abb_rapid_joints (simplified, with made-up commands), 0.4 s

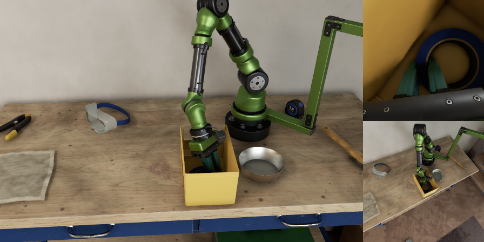R joints 39 27 37 132 10 32 61, 302 58 25, 1 41 -91, 100 -2 1, 21. Camera 1096 561 826, -65 -52 -55, -63 78 0
MoveAbsJ [39.5,27.0,37.0,132.5,9.6,32.5,61.3], v10, fine, tool0;
g_MoveTo 21.0;

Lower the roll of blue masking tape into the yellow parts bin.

MoveAbsJ [39.4,27.4,36.9,132.6,9.7,31.9,61.3], v10, fine, tool0;
g_MoveTo 36.0;
